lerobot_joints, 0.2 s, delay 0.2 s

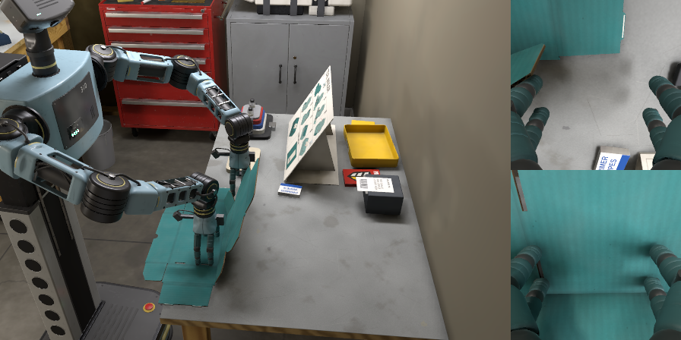R joints 77 18 -109 79 81 -66 -31, 471 -56 815, 0 0 -100, -11 99 0, 102, tips 19 -59 131, 19 59 131, -19 59 131, -19 -58 131. L joints 67 43 -87 85 74 -76 -41, 507 224 851, 0 0 -100, -10 99 0, 100, tips 19 58 131, 19 -58 131, -19 -58 131, -19 58 131. Torso joints 747. Base. Camera 824 -1050 1826, -17 80 -58, 98 20 -1
{"right_j1.pos": 76.8, "right_j2.pos": 17.9, "right_j3.pos": -108.7, "right_j4.pos": 79.1, "right_j5.pos": 81.0, "right_j6.pos": -65.6, "right_j7.pos": -31.1, "right_grip.pos": 91, "right_thumb_x.pos": 19.2, "right_thumb_y.pos": -58.9, "right_thumb_z.pos": 131.1, "right_index_x.pos": 18.6, "right_index_y.pos": 59.0, "right_index_z.pos": 131.2, "right_middle_x.pos": -18.6, "right_middle_y.pos": 59.4, "right_middle_z.pos": 131.3, "right_ring_x.pos": -18.6, "right_ring_y.pos": -58.2, "right_ring_z.pos": 131.0, "left_j1.pos": 67.2, "left_j2.pos": 43.1, "left_j3.pos": -86.8, "left_j4.pos": 84.7, "left_j5.pos": 74.0, "left_j6.pos": -76.3, "left_j7.pos": -40.9, "left_grip.pos": 90, "left_thumb_x.pos": 18.6, "left_thumb_y.pos": 58.0, "left_thumb_z.pos": 131.1, "left_index_x.pos": 18.6, "left_index_y.pos": -58.2, "left_index_z.pos": 131.0, "left_middle_x.pos": -18.6, "left_middle_y.pos": -57.7, "left_middle_z.pos": 131.2, "left_ring_x.pos": -18.6, "left_ring_y.pos": 58.4, "left_ring_z.pos": 131.1, "t1.pos": 747.0, "forward.pos": 0.0, "left.pos": 0.0, "turn_left.pos": 0.0}

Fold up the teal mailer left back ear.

{"right_j1.pos": 76.1, "right_j2.pos": 17.4, "right_j3.pos": -108.8, "right_j4.pos": 77.7, "right_j5.pos": 81.0, "right_j6.pos": -64.9, "right_j7.pos": -31.9, "right_grip.pos": 88, "right_thumb_x.pos": 17.9, "right_thumb_y.pos": -56.6, "right_thumb_z.pos": 131.9, "right_index_x.pos": 18.6, "right_index_y.pos": 58.6, "right_index_z.pos": 131.5, "right_middle_x.pos": -18.6, "right_middle_y.pos": 57.3, "right_middle_z.pos": 131.3, "right_ring_x.pos": -18.6, "right_ring_y.pos": -56.3, "right_ring_z.pos": 131.9, "left_j1.pos": 65.1, "left_j2.pos": 44.5, "left_j3.pos": -88.7, "left_j4.pos": 100.5, "left_j5.pos": 69.4, "left_j6.pos": -77.8, "left_j7.pos": -26.0, "left_grip.pos": 90, "left_thumb_x.pos": 18.6, "left_thumb_y.pos": 57.8, "left_thumb_z.pos": 131.1, "left_index_x.pos": 18.6, "left_index_y.pos": -59.0, "left_index_z.pos": 131.2, "left_middle_x.pos": -18.6, "left_middle_y.pos": -57.7, "left_middle_z.pos": 131.1, "left_ring_x.pos": -18.6, "left_ring_y.pos": 59.2, "left_ring_z.pos": 130.9, "t1.pos": 746.3, "forward.pos": 0.1, "left.pos": 0.0, "turn_left.pos": 0.0}
